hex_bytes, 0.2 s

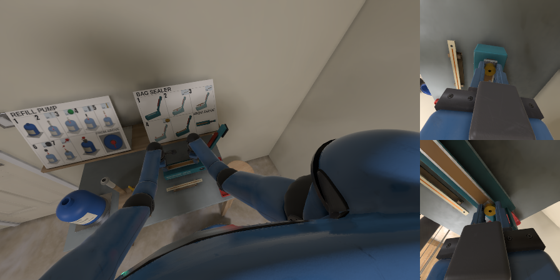R -91 858 477, 0 100 0, 23 0 97, 27. L -292 858 417, 0 100 0, -25 0 97, 25. Base. Camera 968, 0 80 60, 100 0 0

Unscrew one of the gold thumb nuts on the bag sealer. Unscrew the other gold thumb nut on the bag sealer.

8008008007F97FF7B89228008008008008007C3927800800800
